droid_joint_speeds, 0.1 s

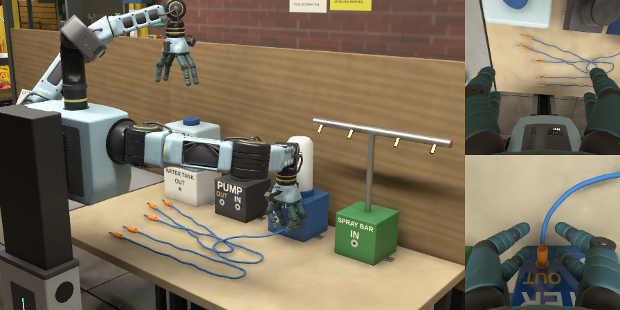R joints 84 76 -96 97 87 -78 -64, 454 -416 61, 0 -1 -100, 8 100 -1, 30, tips 18 -23 132, 19 23 131, -19 23 131, -19 -23 131. L joints 146 -5 -130 47 -24 105 -50, 468 16 456, 0 0 -100, 0 -100 0, 112, tips 19 66 131, 19 -66 131, -19 -66 131, -19 66 131. Torso joints 720. Base. Camera -929 -1293 735, 76 59 -27, 61 -79 -1

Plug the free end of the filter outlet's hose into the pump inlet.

[0.11, 0.18, 0.11, 0.37, 0.02, -0.22, 0.04, 0.74, 0.000, 0.000, 0.000, 0.000, 0.000, 0.000, 0.000, 0.000, 0.000, 0.000, 0.000, 0.000, -0.01, 0.00, 0.00, -0.01, 0.00, 0.00, -0.01, 0.00, 0.000, 0.000, 0.000, 0.000, 0.000, 0.000, 0.000, 0.000, 0.000, 0.000, 0.000, 0.000, 0.000, 0.000, 0.000, 0.00]
